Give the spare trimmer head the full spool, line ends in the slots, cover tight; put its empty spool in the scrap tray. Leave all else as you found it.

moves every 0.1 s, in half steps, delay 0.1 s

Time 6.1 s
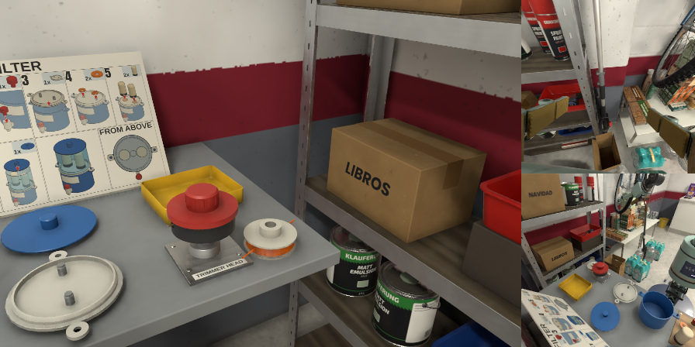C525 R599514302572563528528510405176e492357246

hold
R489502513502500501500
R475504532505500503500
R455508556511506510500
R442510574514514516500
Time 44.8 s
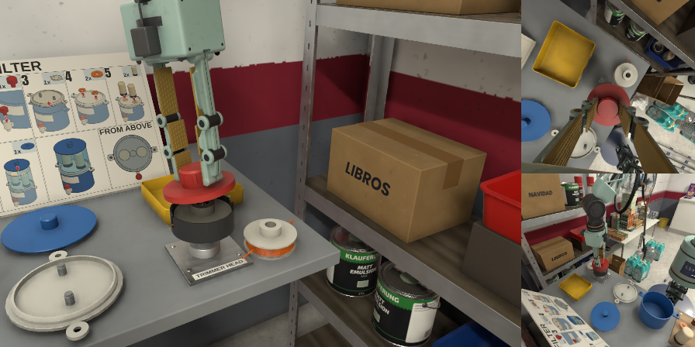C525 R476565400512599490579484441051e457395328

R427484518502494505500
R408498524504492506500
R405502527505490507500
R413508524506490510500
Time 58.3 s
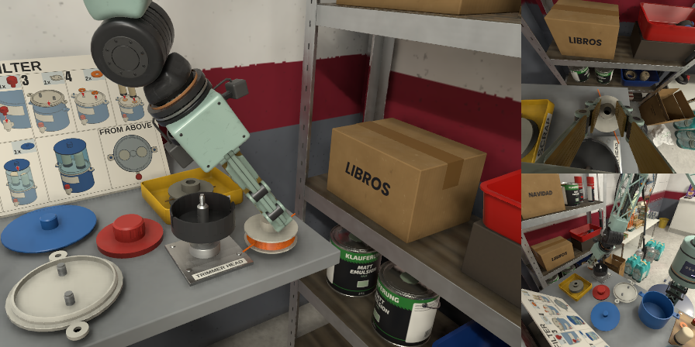C525 R507585404552582523540500409037e458405337

R496394498499522502500
R488398497497524501500
R470422492498524499500
R448446488498522499500
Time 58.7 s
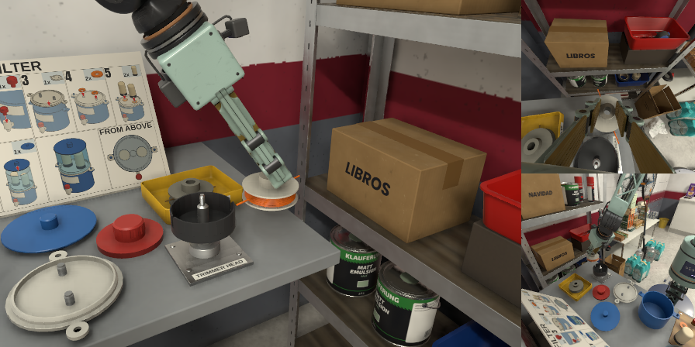C525 R505564404553584515526500404037e454393327

R423472485499524497500
R406490478499526497500
R406506478497522496500
R420516481498518499500
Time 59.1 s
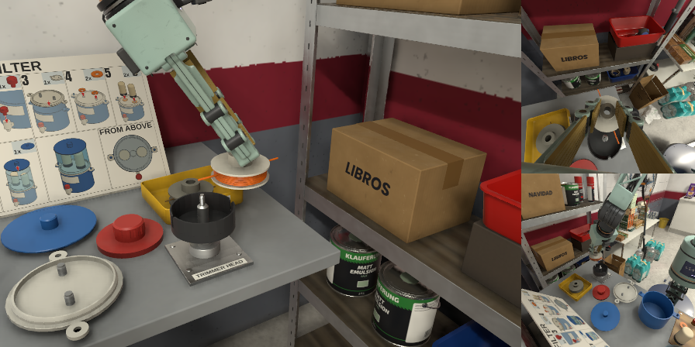C525 R489559400556583506510501401037e441393327

R446530487
R472540493499506502500
R490544497
R496540500
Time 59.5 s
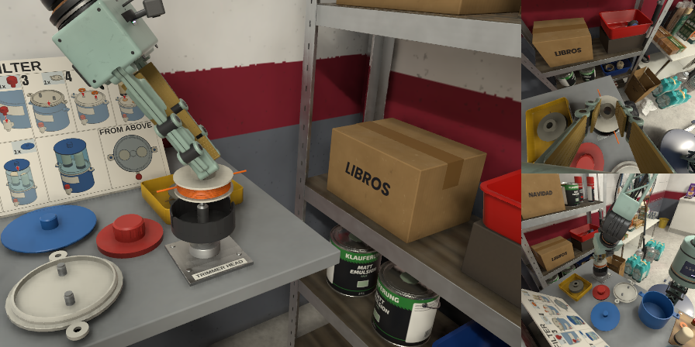C525 R480565398557582502503500400037e436398332

R498522499
hold
hold
hold
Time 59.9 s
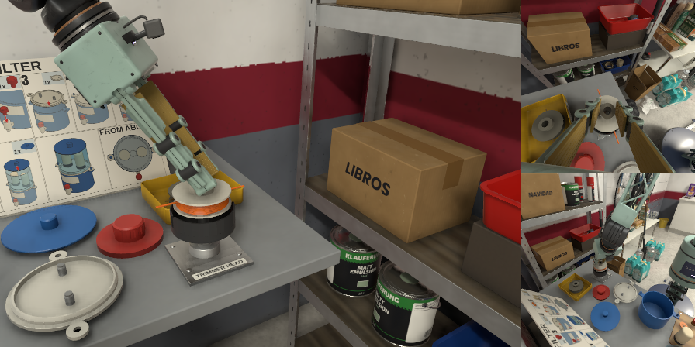C525 R479569398556583502503500400037e436399333

hold
R500502500
R500506500
R499510502
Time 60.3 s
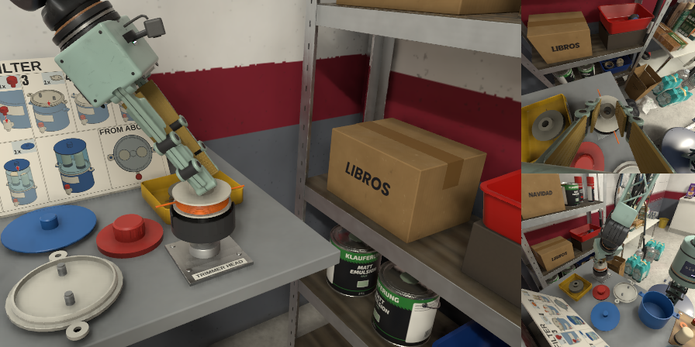C525 R479569398556583502503500400037e436400333

R499510502
R500510500
R501510498
R500510500
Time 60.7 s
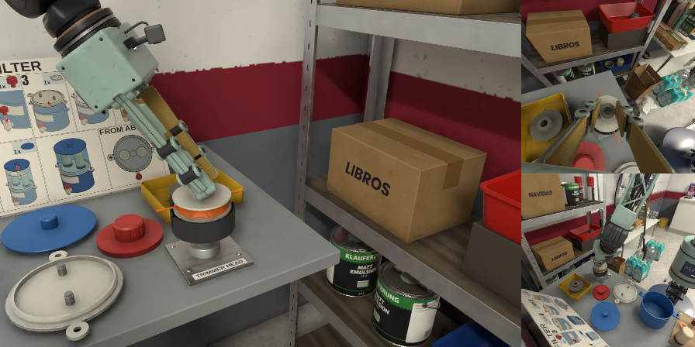C525 R479572398556583502503500400037e436401335

R500510500
R500510500
R500510500
R500510500
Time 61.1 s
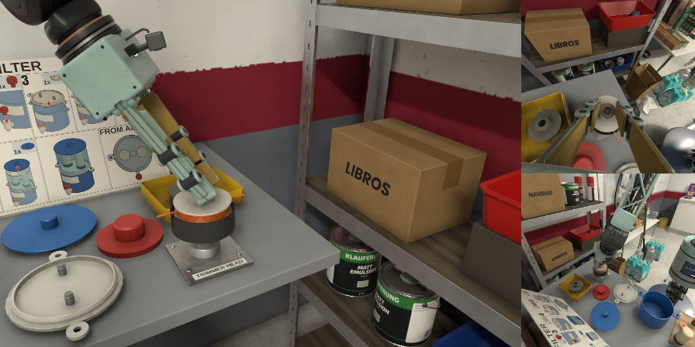C525 R479574398556583502503500400037e436403336

R500510500
R500510500
R500510500
R500510500
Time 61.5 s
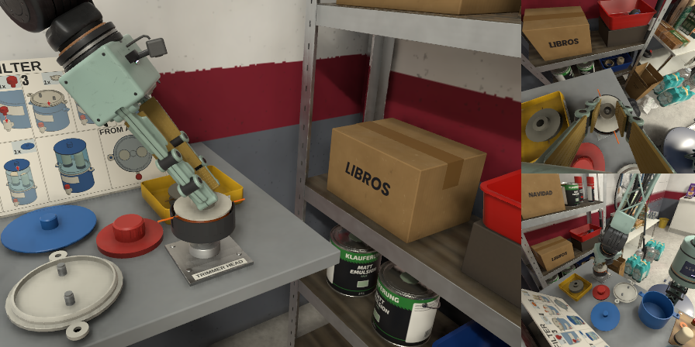C525 R479576398556583502503500400037e436404337

R500510500
R500510500
R500510500
hold
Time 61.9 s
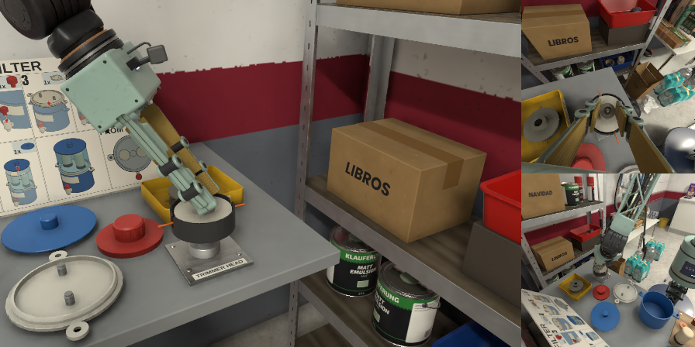C525 R479578398556583502503500400037e436406338

hold
hold
R500500500500500500515
hold
hold
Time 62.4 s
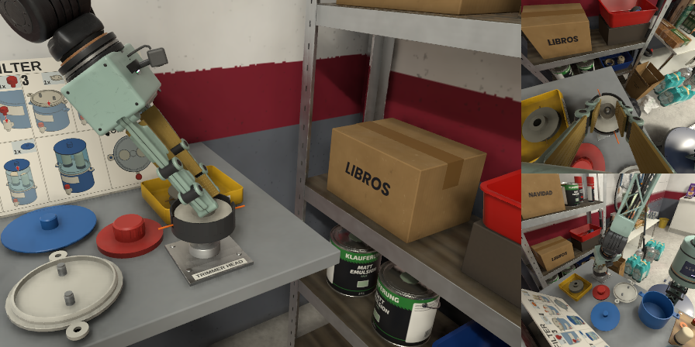C525 R479579398556583502503500400037e436406339

hold
hold
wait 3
R500486500
R496472500
